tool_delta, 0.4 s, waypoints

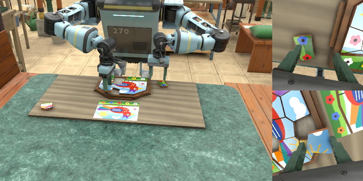R -130 642 1153, -1 100 0, -24 -1 -97, 51. L 129 649 1272, 0 100 0, -99 0 15, 66. Base. Camera 716, 1 50 87, 100 -2 0

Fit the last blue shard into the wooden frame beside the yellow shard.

R526475500501501484491 L487470501500500475500 B500500500
